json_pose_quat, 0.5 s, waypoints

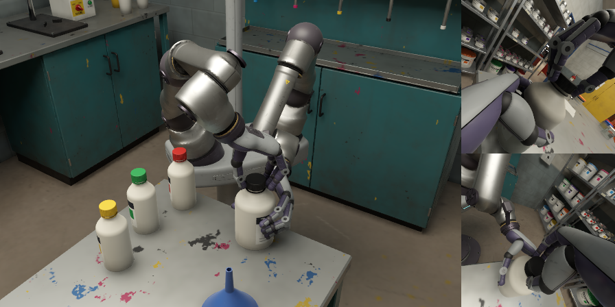R 557 -190 167, -1 0 -100, 8 100 0, 39, tips 16 20 137, 25 75 138, 5 76 138, -14 74 134. L 561 -203 78, 29 -92 -26, -95 -30 0, 78, tips 17 -5 137, 27 -100 138, 6 -99 138, -16 -100 134. Camera 1263 -525 725, -79 31 -53, 37 93 -1
{"right": {"position": [0.557, -0.190, 0.167], "rotation": [0.004, -0.038, -0.999, 0.000], "gripper": 0.039, "thumb": [0.016, 0.020, 0.137], "index": [0.025, 0.075, 0.138], "middle": [0.005, 0.076, 0.138], "ring": [-0.014, 0.074, 0.134]}, "left": {"position": [0.561, -0.203, 0.078], "rotation": [0.359, 0.639, -0.470, 0.492], "gripper": 0.078, "thumb": [0.017, -0.005, 0.137], "index": [0.027, -0.100, 0.138], "middle": [0.006, -0.099, 0.138], "ring": [-0.016, -0.100, 0.134]}}

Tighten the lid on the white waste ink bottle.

{"right": {"position": [0.558, -0.190, 0.167], "rotation": [0.006, -0.363, -0.932, 0.002], "gripper": 0.021, "thumb": [0.020, 0.055, 0.128], "index": [0.023, 0.058, 0.133], "middle": [0.005, 0.067, 0.134], "ring": [-0.014, 0.072, 0.134]}, "left": {"position": [0.561, -0.203, 0.079], "rotation": [0.353, 0.639, -0.469, 0.497], "gripper": 0.064, "thumb": [0.018, -0.042, 0.132], "index": [0.026, -0.081, 0.139], "middle": [0.005, -0.087, 0.137], "ring": [-0.016, -0.094, 0.134]}}
